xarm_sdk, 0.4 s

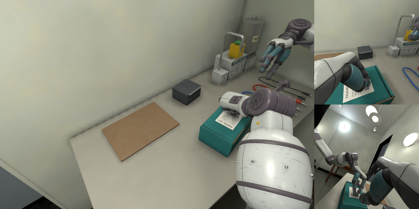R 852 -202 1090, -14 65 -75, 6 76 65, 38, tips 21 18 153, 21 98 155, 9 54 93. L 849 -53 961, 11 -46 -88, -97 -22 0, 0, tips 22 -50 152, 26 -65 155, 9 -55 80. Base. Camera 581 455 1471, 66 -35 -67, -54 -84 -8
right.set_servo_cartesian([851.6, -202.4, 1090.3, 139.0, -8.7, -177.3])
right.set_gripper_position(270)
right.move_thumb(21.2, 18.1, 153.4)
right.move_index(21.4, 98.3, 155.0)
right.move_middle(8.8, 54.2, 93.0)
left.set_servo_cartesian([849.4, -52.8, 960.8, -179.7, -27.9, -77.3])
left.set_gripper_position(0)
left.move_thumb(21.9, -50.4, 152.0)
left.move_index(25.9, -65.2, 154.9)
left.move_middle(8.9, -55.1, 80.2)
base.move(0.0, 0.0, 0.0)

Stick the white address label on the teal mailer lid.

right.set_servo_cartesian([853.2, -202.7, 1089.3, 139.0, -8.7, -177.3])
right.move_thumb(21.3, 17.8, 153.4)
right.move_index(21.4, 98.5, 155.0)
right.move_middle(8.8, 54.2, 93.1)
left.set_servo_cartesian([842.1, -35.1, 989.3, -179.1, -26.5, -77.5])
left.move_thumb(21.4, -46.2, 152.4)
left.move_index(24.7, -68.4, 154.7)
left.move_middle(8.9, -55.3, 82.5)
base.move(0.1, 0.1, 0.0)
